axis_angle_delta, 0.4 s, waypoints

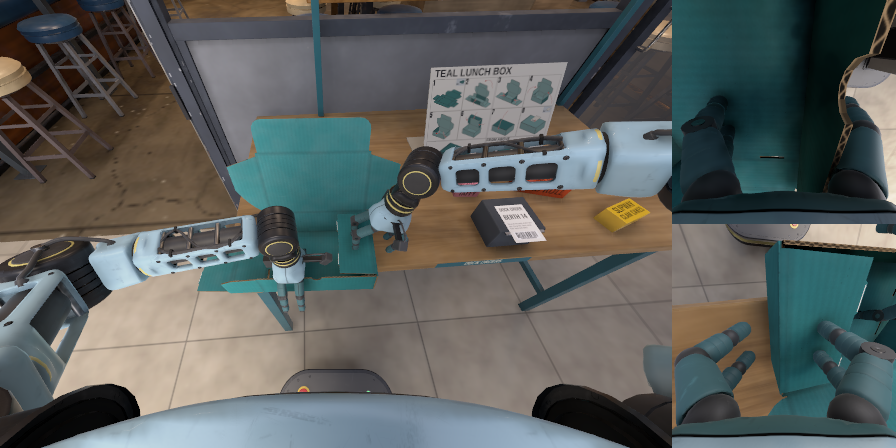R 426 -85 863, -1 26 -97, -5 96 26, 67, tips 19 -41 127, 19 42 128, -19 42 128, -19 -42 128. L 358 99 792, 3 0 -100, -100 -2 -3, 112, tips 19 66 132, 19 -67 131, -19 -67 131, -19 66 132. Base. Head 0 54. Camera 122 0 1355, 58 0 -81, 0 -100 0

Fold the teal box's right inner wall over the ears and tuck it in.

right position: -0.7 1.4 -1.9; rotation: -0.97 -0.11 -0.21 4.4; gripper: 4.7; thumb: 0.0 1.1 -1.3; index: 0.0 -1.1 -1.3; middle: 0.0 -1.1 -1.3; ring: 0.0 1.0 -1.3
left position: 0.1 0.0 -0.6; rotation: 0.11 0.90 -0.42 1.6; gripper: 11.1; thumb: 0.0 0.1 -0.1; index: 0.0 0.2 0.1; middle: 0.0 0.2 0.1; ring: 0.0 0.0 0.0
base: 0.0 0.0 0.0
